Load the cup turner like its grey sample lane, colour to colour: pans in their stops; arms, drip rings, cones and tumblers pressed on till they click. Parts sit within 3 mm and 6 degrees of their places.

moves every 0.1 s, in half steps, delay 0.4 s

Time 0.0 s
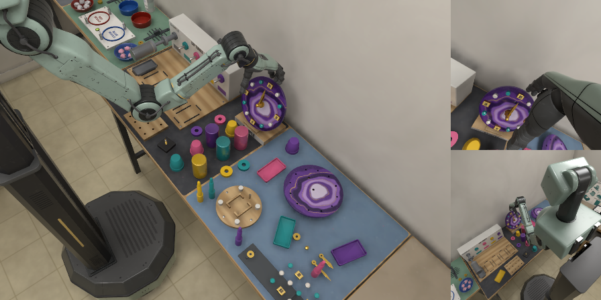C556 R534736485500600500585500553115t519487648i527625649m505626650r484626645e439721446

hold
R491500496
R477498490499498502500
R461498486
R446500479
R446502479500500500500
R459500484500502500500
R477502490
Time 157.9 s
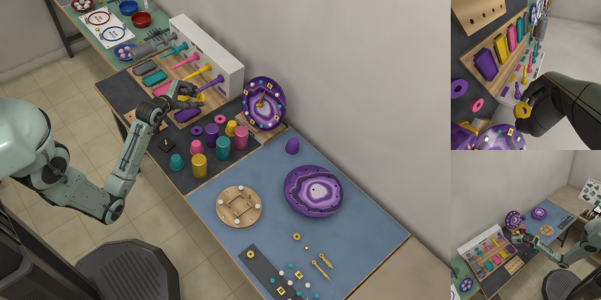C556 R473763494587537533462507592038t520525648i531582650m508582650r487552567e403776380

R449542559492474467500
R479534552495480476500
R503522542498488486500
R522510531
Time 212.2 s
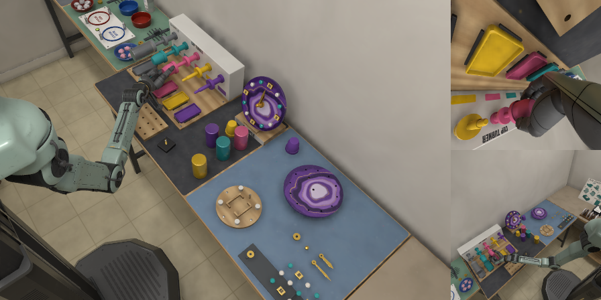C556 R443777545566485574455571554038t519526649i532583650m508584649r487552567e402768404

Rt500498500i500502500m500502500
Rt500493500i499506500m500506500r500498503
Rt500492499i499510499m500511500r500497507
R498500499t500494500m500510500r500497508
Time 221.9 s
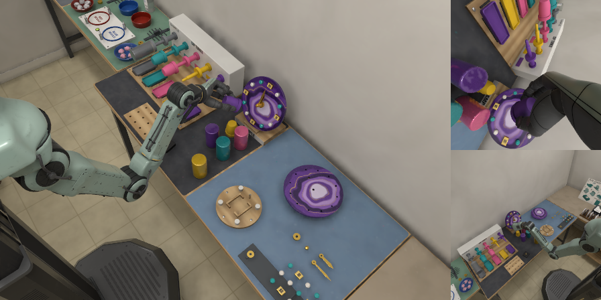C556 R504758482587549508479522595036t520528648i531583650m507584649r487552567e420769395

R395540527508462473500
R397544521509464472500
R409544515510468473500
R430542513511474476500
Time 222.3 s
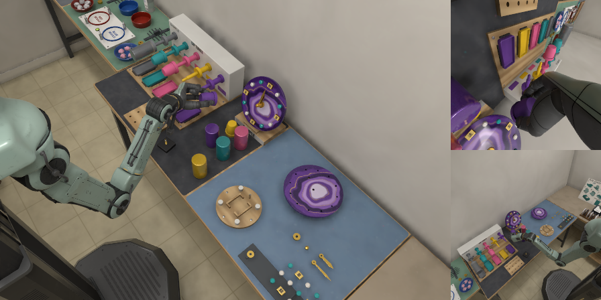C556 R481765492589528536456529585036t520528648i531583650m507584649r487552567e406775381

R461538516510482483500
R493532522508490489500
R518520526505494494500
R528510526
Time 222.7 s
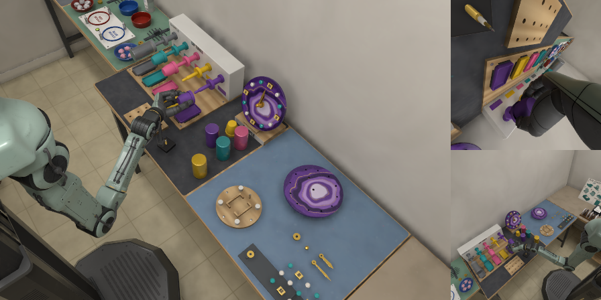C556 R461773497582507558444534576036t520528648i531583650m507584649r487552567e397777367

R523504520t504546481
R511500508500500500500
hold
hold
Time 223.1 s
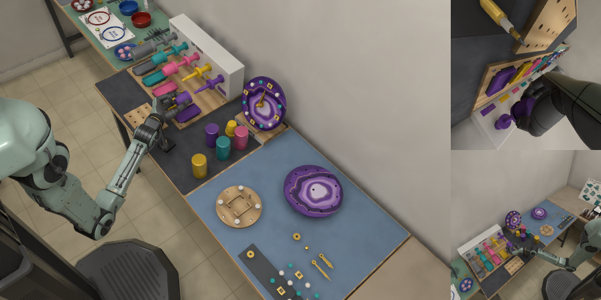C556 R462777502579499562442534574036t520528648i531583650m507584649r487552567e398777369

R500498500
hold
hold
hold
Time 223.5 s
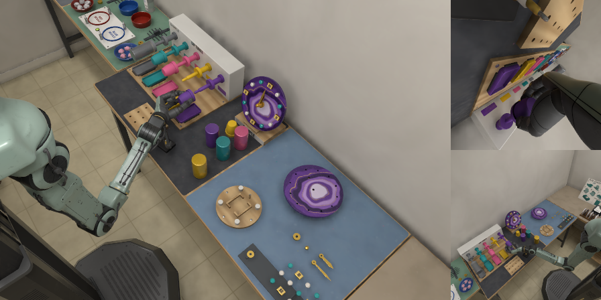C556 R464777503579499562442534574036t520528648i531583650m507585649r487552567e399777370

R506498505500498500500
R514496511499496502500
R519498514
R522500517
R526500519
R526498522
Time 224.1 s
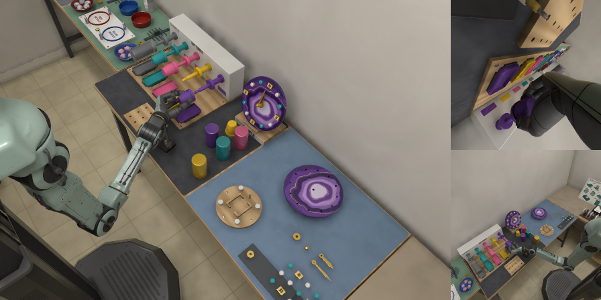C556 R465777504578500563441534573036t520528648i531583650m507585649r487552567e400777372

R524500521
R522500517
R524498518t506548480
R529498522
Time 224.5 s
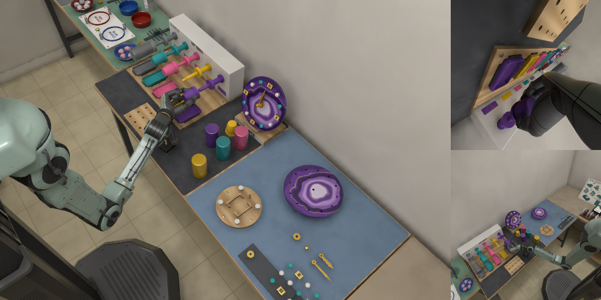C556 R470777508577500563441534573036t520528648i531583650m507585649r487552567e403776377

R529498522
hold
R527498518500502500500
hold
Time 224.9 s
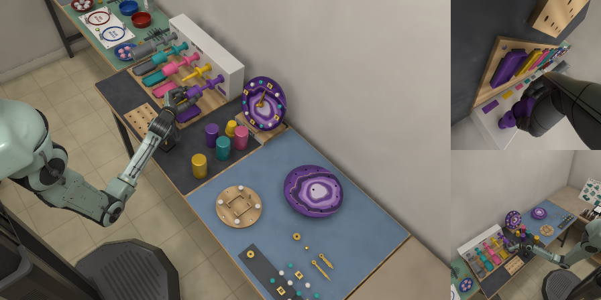C556 R472777510577501564440534572036t519528648i531582649m507584648r487552567e405776379

hold
R516498509
R506498502
R501498498
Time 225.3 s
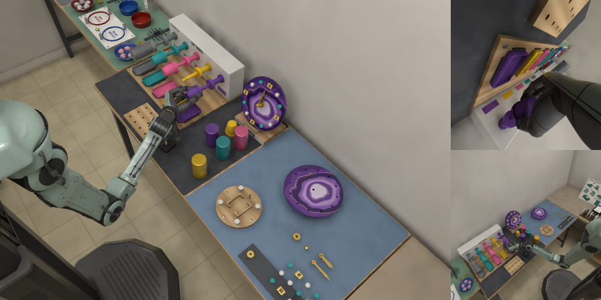C556 R472777510577501564440534572036t519527648i531582649m507583648r487552567e405776380

R498498496
R499498494
R499498494500500500500
hold
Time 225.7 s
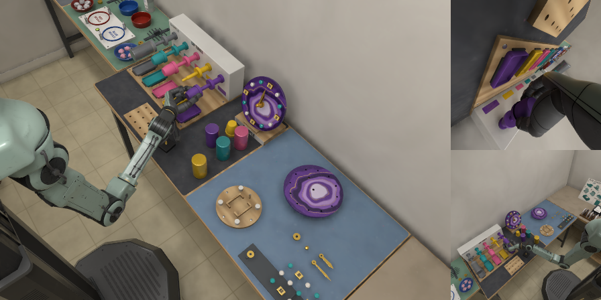C556 R472777510578501563440534573036t519527648i531582649m507584648r487552567e404776379

hold
R498500496t502526493i498487497m500488496
Rt500499500i500499500m500499500
Ri500501500m500501500
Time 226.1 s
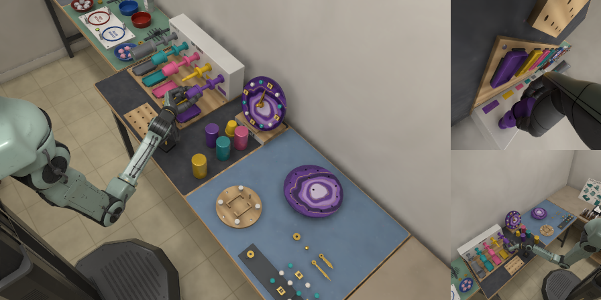C556 R472777510577501563440534572036t519528648i532582649m507584649r487552567e404776378

hold
Rt500501500i500500499
Rt500500499i500500499m500500499
Rt500496500i500504500m500504500r500500501
